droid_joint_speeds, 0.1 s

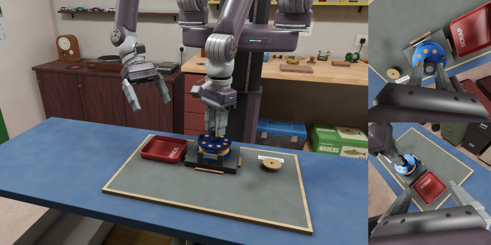R joints 19 40 33 91 86 38 25, 494 -196 166, 37 53 -77, 82 -58 -1, 94. L joints -23 59 16 71 1 33 166, 500 -4 112, 0 0 -100, -61 -79 1, 31. Torso joints 893. Base. Camera 1166 93 441, -87 -25 -42, -28 96 1

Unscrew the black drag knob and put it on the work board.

[0.01, 0.01, 0.00, 0.00, -0.01, 0.01, 0.00, 0.00, -0.01, -0.07, 0.07, 0.05, -0.03, -0.12, -1.97, 0.55, 0.000, 0.000, 0.000, 0.00]
